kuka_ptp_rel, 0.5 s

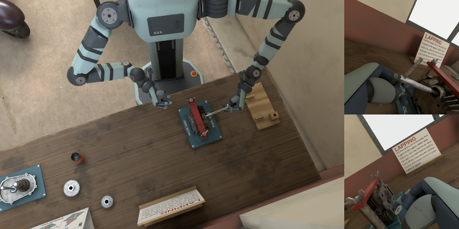R joints 50 44 57 131 -68 25 -70, 378 -15 101, 28 94 -17, 96 -29 -1, 0, tips 17 37 67, 15 40 104, 5 37 62, -8 34 55. L joints 110 74 16 120 -34 -2 -27, 444 208 107, 19 -93 -30, -97 -22 9, 0, tips 12 -52 97, 19 -37 103, 4 -26 96, -9 -37 47. Torso joints 771. Base. Camera 834 -45 1335, -31 2 -95, 13 99 -2

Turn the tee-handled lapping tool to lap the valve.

R: PTP_REL {A1 -0.21, A2 0.04, A3 -0.06, A4 0.23, A5 -0.26, A6 -0.19, A7 -0.45}
L: PTP_REL {A1 8.18, A2 2.35, A3 -3.83, A4 3.52, A5 6.87, A6 2.23, A7 4.00}
